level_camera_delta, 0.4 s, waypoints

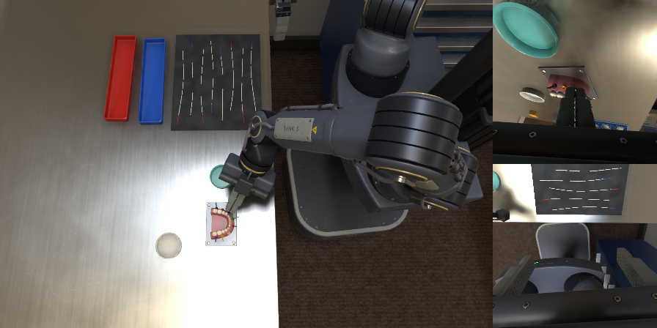R 55 568 484, 0 100 0, -10 0 99, 110. L -33 821 149, -37 75 -55, 91 17 -38, 2. Camera 860, 0 96 29, 100 0 0

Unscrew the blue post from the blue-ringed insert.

R500500500500500500500 L500500500500500500498
